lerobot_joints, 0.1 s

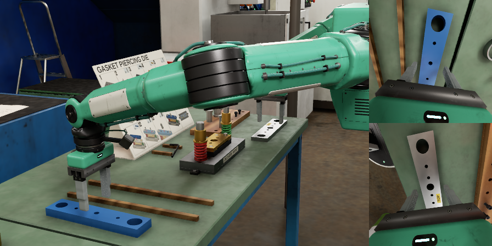R joints 103 70 -123 126 -100 70 146, 433 -343 46, 0 1 -100, 100 -1 0, 69. L joints 96 65 -112 85 -85 73 16, 599 505 57, 0 -1 -100, 4 100 -1, 70. Torso joints 653. Base. Camera -46 1349 513, 42 -87 -26, -90 -43 -3
{"right_j1.pos": 102.5, "right_j2.pos": 70.5, "right_j3.pos": -123.4, "right_j4.pos": 126.0, "right_j5.pos": -99.7, "right_j6.pos": 69.6, "right_j7.pos": 146.3, "right_grip.pos": 63, "left_j1.pos": 95.6, "left_j2.pos": 65.1, "left_j3.pos": -112.2, "left_j4.pos": 85.3, "left_j5.pos": -85.3, "left_j6.pos": 72.9, "left_j7.pos": 16.5, "left_grip.pos": 64, "t1.pos": 652.8, "forward.pos": 0.0, "left.pos": 0.0, "turn_left.pos": 0.0}

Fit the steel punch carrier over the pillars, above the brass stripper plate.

{"right_j1.pos": 98.3, "right_j2.pos": 69.9, "right_j3.pos": -121.7, "right_j4.pos": 125.1, "right_j5.pos": -102.1, "right_j6.pos": 68.9, "right_j7.pos": 147.0, "right_grip.pos": 63, "left_j1.pos": 95.5, "left_j2.pos": 65.1, "left_j3.pos": -112.2, "left_j4.pos": 85.2, "left_j5.pos": -85.4, "left_j6.pos": 72.8, "left_j7.pos": 16.5, "left_grip.pos": 64, "t1.pos": 654.3, "forward.pos": -0.1, "left.pos": 0.0, "turn_left.pos": 0.0}
